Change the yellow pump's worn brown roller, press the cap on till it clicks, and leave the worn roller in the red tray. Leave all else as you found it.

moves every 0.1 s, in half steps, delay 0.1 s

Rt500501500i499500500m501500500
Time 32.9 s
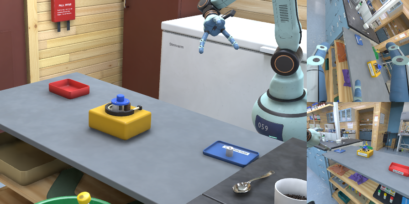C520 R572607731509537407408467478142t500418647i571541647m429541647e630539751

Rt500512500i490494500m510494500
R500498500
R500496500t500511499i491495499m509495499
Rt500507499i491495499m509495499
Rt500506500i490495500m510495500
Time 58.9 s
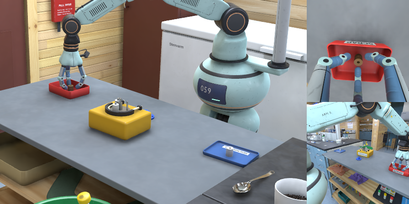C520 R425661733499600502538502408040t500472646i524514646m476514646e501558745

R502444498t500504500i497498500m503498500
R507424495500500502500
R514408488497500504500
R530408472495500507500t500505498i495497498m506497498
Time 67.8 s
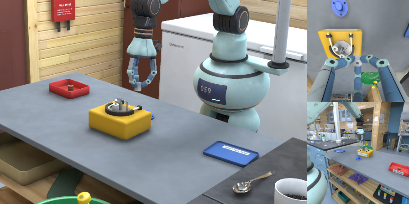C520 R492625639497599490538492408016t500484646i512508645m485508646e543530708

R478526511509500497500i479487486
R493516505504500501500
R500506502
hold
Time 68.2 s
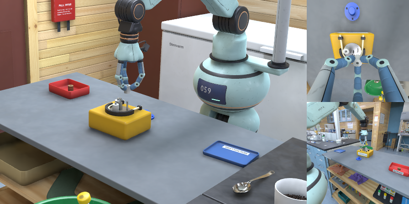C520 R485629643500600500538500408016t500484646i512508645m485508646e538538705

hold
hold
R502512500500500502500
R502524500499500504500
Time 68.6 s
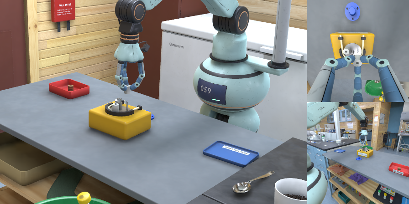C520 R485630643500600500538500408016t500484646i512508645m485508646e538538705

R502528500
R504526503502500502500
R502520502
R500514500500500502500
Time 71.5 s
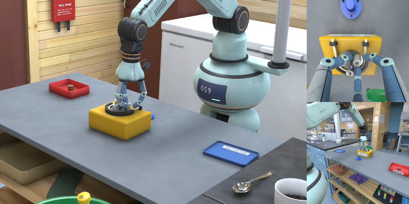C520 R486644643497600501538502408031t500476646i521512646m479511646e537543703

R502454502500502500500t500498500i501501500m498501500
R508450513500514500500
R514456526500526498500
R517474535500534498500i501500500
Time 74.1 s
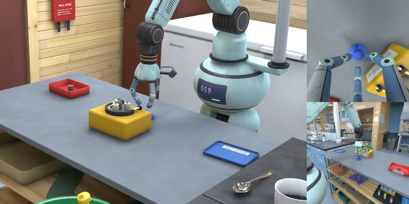C520 R502654673500600500438500421035t500474646i522513647m478512646e541526715

R500516502500496500500
R500518502500496500500
R500518500500496500500
R502524500
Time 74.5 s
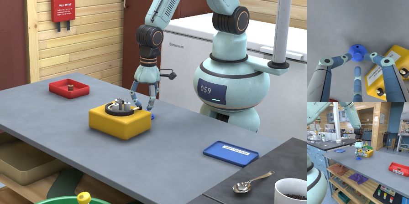C520 R502657673500600500440500420035t500474646i522513647m478512646e540528714

R502528500
R500522500
R500516500
hold
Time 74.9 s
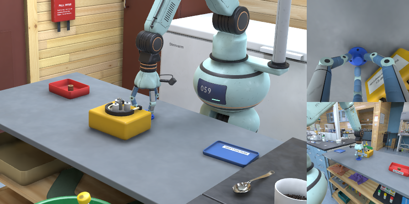C520 R502662673500600500441500419035t500474646i522513647m478512646e539531712

R500504500t500506500i496498500m504498500
Rt500510500m509496500
R500502500t500505500i496498500
Rt500505500i496497500m504498500
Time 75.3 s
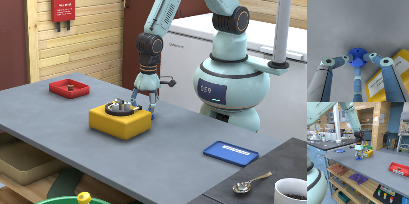C520 R502663673500600500441500419028t500479647i520512647m480511646e538532711

Rt500499500i496497500m499500500
Rt500505498i494497497m505497497
Rt500512494i486492492m515491492
Rt500514493i485492491m517490491
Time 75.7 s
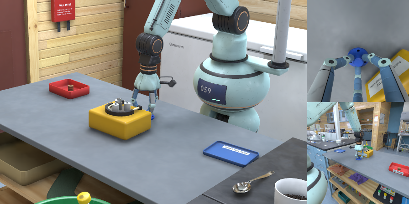C520 R502663673500600500441500419023t500481647i518510647m483510646e538532711

Rt500513494m515491492
R500498500m515491492
R500488500i486491492
R500476500m516491492
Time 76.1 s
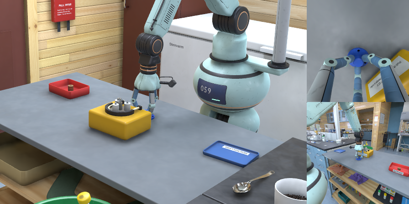C520 R502663673500600500441500419020t500483646i516510646m485509646e538532711

R500458500
R500440500
R498422498
R495410493
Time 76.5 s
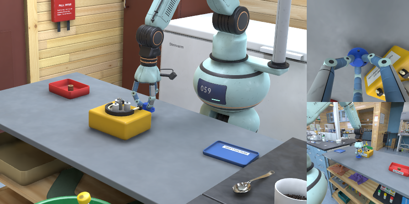C520 R502654673500600500441500419020t500482646i517510646m485509646e541526715

R485408480t500514493i484490491m517490490
R473418466t500516492i482489489m519489488
R459434449t500517491i480488488m521488487
R451450438m520488487
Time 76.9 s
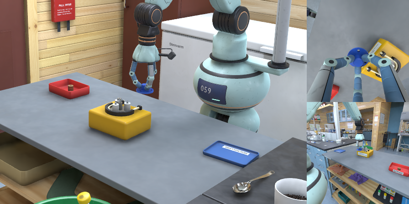C520 R499635669500600500441500420020t500483646i517509646m485509646e546520720

R446468429
R444480425
R446488429500502502500
R453492438t500518491i479488487m521488487
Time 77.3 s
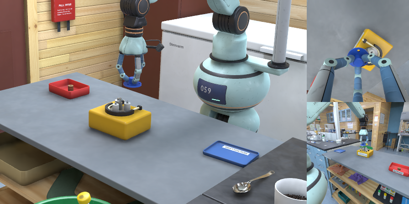C520 R487626654501600501441501420019t500483646i517509646m485509646e540529712

R468506459
R483518479
R495514493t500515493i482489490m518489490
Rt500512494i486491492m514491492
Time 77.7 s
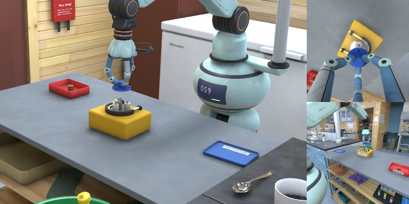C520 R480627644500600501440501420019t500483646i517510646m486509646e535540706

R500500500498500500500
hold
hold
hold
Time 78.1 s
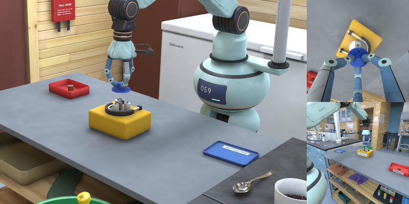C520 R479628644500600500440500420020t500483646i517510646m485509646e535540706

R500510500500498500500
R500522500
R500526500502498502500
R498524500502496502500
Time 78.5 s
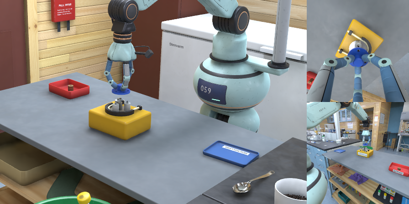C520 R480630644500600500441500420020t500483646i517510646m485509646e535541706

R500522500
R500518500
R500518500
R500518500
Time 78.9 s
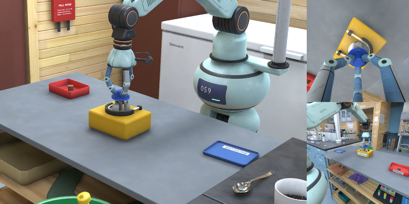C520 R479635644499600501442500419020t500483646i517510646m485509646e534543704

R500520500
R500520500
R500522500
R500524500t500513494i485490491m515491491
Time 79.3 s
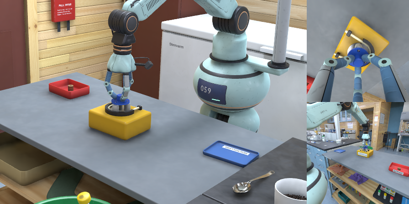C520 R479639644499600501442500419020t500483646i517509646m485509646e533544704

R500524500t500516493i481488489m519489489
R500520500t500519490i476486486m523486485
R500510500500500498500t500521489i474485484m526485483
R500500500i474485483
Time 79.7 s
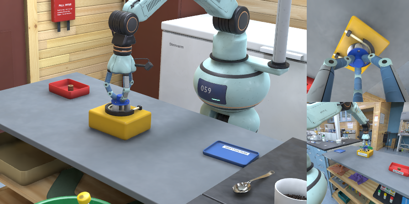C520 R479640644499600500442499419019t500483645i517510645m486509645e533545704

R500494500
R500492500m526484482
R500492500t500516492i480488488m520488488
Ri479488488
Rt500518491i477486486m522486486
Rt500520489i475485484m524485483
